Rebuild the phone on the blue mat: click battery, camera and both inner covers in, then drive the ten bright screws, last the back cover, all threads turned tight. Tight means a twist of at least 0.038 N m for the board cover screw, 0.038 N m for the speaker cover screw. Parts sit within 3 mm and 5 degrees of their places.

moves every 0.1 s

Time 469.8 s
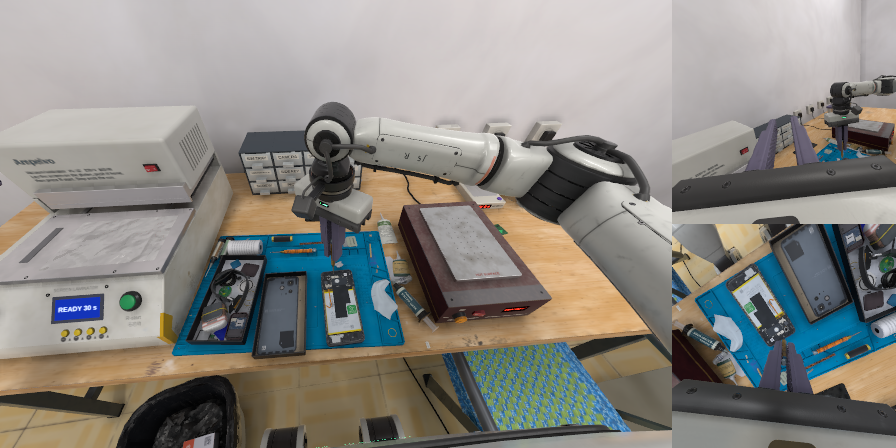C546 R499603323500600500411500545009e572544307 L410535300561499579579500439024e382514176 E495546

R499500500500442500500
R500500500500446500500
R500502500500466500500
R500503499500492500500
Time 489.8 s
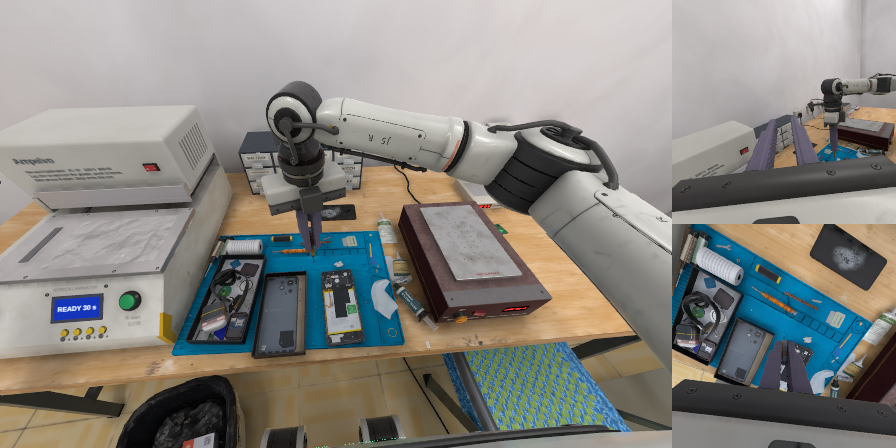C546 R487598325500600500588500547009e560541308 L410535300561499579579500439024e382514176 E495546

R488500503500447500500
R488500503500447500500
R489501504500449500500
R492505503500461500500
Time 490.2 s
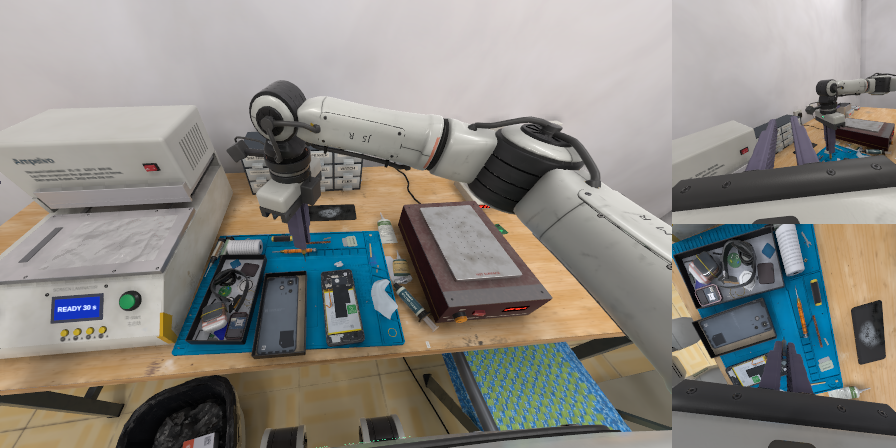C546 R483598327500600500537500593009e554540307 L410535300561499579579500439024e382514176 E495546

R494509502500476500500
R497510501500488501500
R499508500
hold
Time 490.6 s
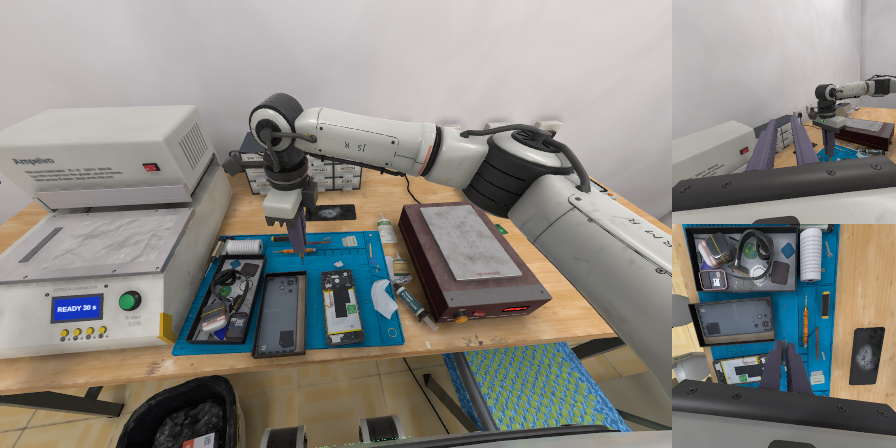C546 R481602327500600499515501599009e553541307 L410535300561499579579500439024e382514176 E495546

hold
hold
R499504501
R498507502
R498507501
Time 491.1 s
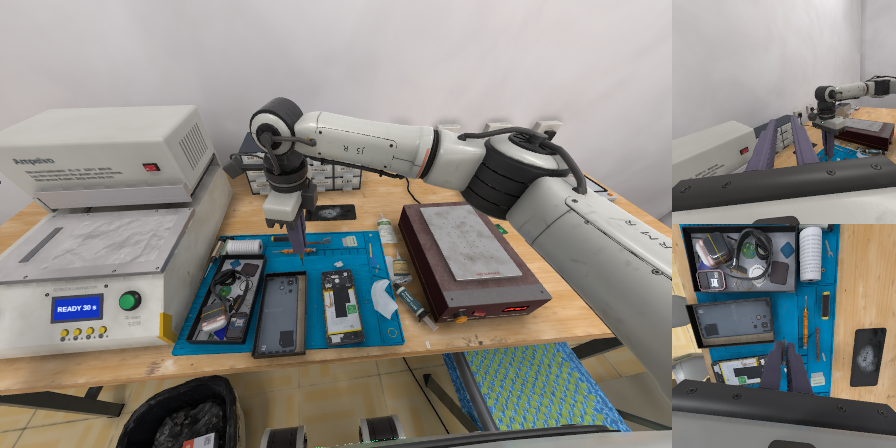C546 R480604327500600499515501599009e553542307 L410535300561499579579500439024e382514176 E495546

hold
R500501500
R500501500
hold
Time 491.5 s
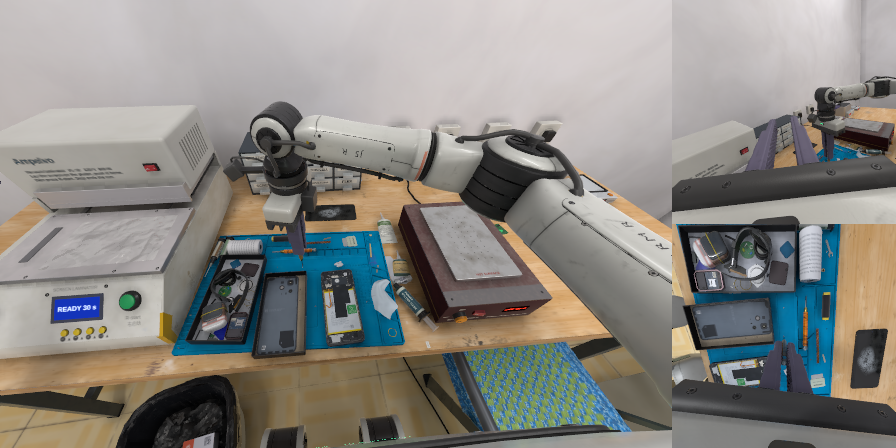C546 R480605328500600500515500599009e553543307 L410535300561499579579500439024e382514176 E495546

R500500499
R500496500
R500493500
R500493500
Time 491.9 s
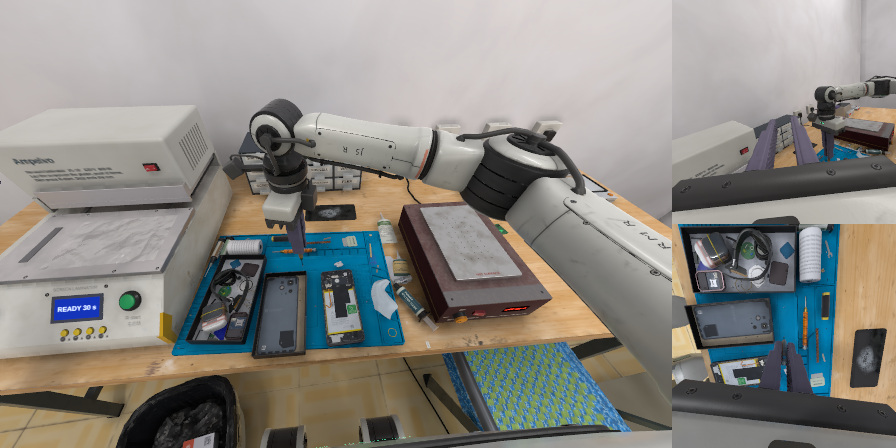C546 R480603327500600500515501599009e553542307 L410535300561499579579500439024e382514176 E495546

R500495500
R500497500
hold
hold
hold
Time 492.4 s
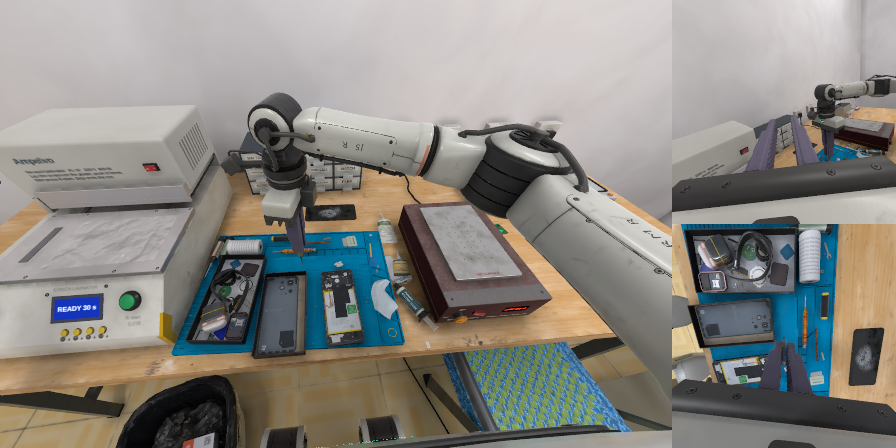C546 R480602327500600499515501599009e553541307 L410535300561499579579500439024e382514176 E495546

R503493498500487500500
R506486496500472500500
R509489495500460500500
R511496494500453499500
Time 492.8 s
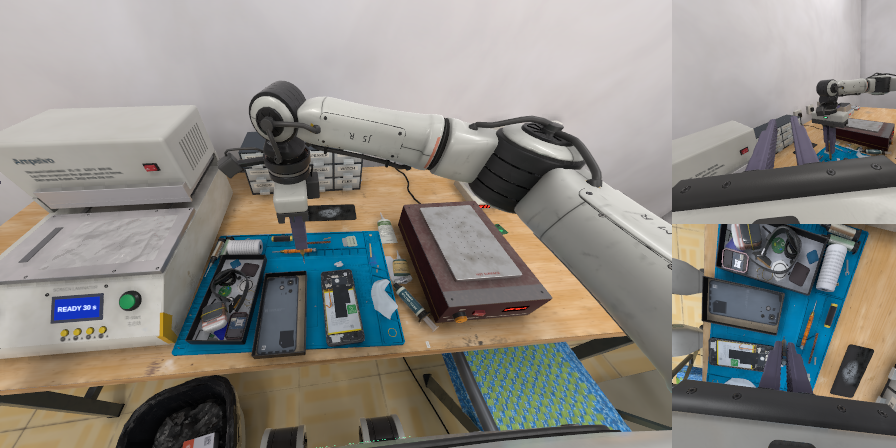C546 R483598326500600500478500597009e555539308 L410535300561499579579500439024e382514176 E495546

R512500493500449499500
R512500493500448500500
R511500493500448500500
R511500493500448500500
